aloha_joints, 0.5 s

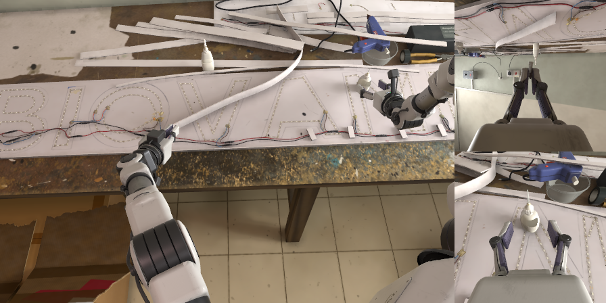R joints 99 63 85 152 -52 -3, 490 -743 57, 75 -49 -44, -54 -84 0, 66. L joints 97 -20 44 91 -37 -114, 769 -135 195, 40 -77 -50, 89 46 0, 5. Torso joints 826. Camera 228 135 1067, 38 -32 -87, -72 -70 -5
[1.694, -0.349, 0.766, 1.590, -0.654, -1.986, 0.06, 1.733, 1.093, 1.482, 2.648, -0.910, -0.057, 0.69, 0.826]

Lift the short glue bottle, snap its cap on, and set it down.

[1.696, -0.349, 0.770, 1.595, -0.656, -1.991, 0.00, 1.585, 0.967, 1.292, 2.683, -0.853, 0.125, 0.69, 0.826]
